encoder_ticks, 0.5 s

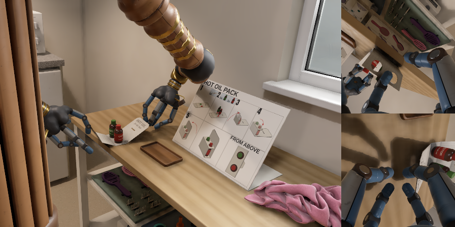R joints 31 52 -74 53 81 -93 -72, 691 -174 48, -39 38 -84, 7 92 38, 32, tips 0 -26 179, 25 0 178, 0 26 179, -25 0 179. L joints -21 -28 5 123 27 -55 -34, 464 49 42, 51 -50 -70, -50 49 -71, 42, tips 0 30 179, 146 0 157, 0 -31 179, -146 0 157. Torso joints 442. Base. Camera -530 -529 603, 91 20 -37, 24 -97 6
2399,2645,1202,2650,2965,990,1230,32,0,-26,179,25,0,178,0,26,179,-25,0,179,1807,1728,2110,3448,2351,1418,1656,42,0,30,179,146,0,157,0,-31,179,-146,0,157,442,0,0,2048

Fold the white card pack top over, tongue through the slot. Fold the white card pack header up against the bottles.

2425,2630,1194,2721,2948,984,1277,32,0,-26,179,25,0,179,0,26,179,-26,0,179,1786,1762,2107,3396,2461,1564,1583,42,0,31,179,146,0,158,0,-31,179,-147,0,158,442,0,0,2048
